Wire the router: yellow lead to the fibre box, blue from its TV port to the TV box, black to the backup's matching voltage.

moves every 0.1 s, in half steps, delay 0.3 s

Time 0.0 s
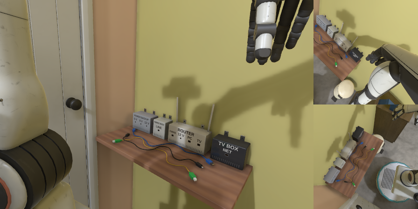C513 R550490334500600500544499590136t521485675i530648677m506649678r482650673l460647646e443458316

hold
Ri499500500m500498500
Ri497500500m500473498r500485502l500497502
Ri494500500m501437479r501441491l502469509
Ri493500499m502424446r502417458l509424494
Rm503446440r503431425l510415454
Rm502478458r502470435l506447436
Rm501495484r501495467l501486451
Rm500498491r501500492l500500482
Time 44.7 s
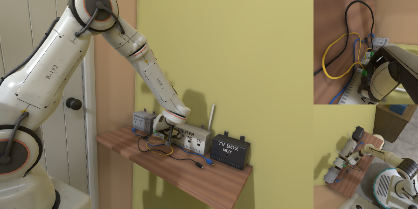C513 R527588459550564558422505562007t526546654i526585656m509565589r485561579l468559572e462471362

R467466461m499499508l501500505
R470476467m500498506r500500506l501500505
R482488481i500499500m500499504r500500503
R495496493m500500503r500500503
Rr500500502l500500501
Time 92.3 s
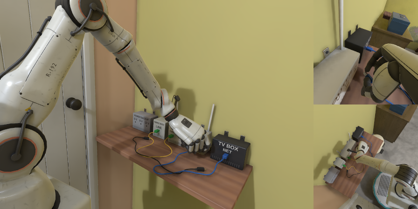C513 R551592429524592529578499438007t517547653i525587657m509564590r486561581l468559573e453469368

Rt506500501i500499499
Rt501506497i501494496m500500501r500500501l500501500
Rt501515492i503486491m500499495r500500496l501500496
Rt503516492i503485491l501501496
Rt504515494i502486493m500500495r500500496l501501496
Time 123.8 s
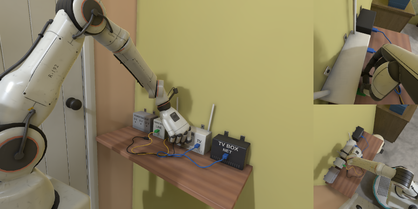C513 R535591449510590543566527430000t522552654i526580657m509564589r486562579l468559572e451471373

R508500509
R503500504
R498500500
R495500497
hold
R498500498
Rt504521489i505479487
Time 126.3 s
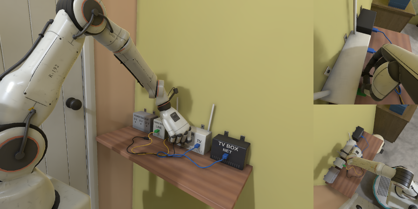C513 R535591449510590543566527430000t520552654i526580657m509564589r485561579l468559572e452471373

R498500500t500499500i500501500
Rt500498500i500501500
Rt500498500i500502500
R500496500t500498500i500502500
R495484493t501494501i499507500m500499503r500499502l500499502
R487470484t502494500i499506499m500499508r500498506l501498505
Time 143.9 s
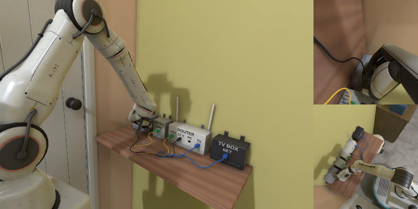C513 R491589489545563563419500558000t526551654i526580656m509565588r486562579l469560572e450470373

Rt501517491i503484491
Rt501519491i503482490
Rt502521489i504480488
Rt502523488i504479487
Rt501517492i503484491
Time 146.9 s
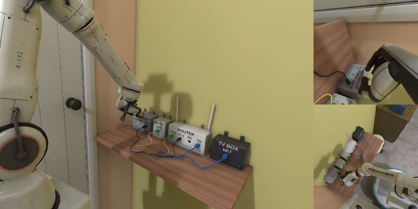C513 R478567473545563563419500558009t524545654i525589656m509562605r486557594l469555584e433459349

hold
hold
hold
hold
hold
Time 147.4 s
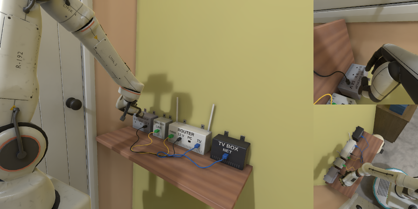C513 R478567473545563563419499558009t524545654i525589656m509562605r486557594l469555584e433459349

done
